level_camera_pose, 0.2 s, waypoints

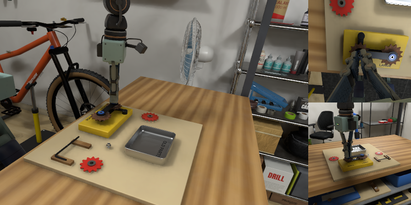R -103 283 655, 0 100 -1, 4 -1 -100, 6. Base. Camera 372, 4 41 91, 100 -10 0
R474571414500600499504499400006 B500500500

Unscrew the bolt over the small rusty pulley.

R474571414501600499504499400005
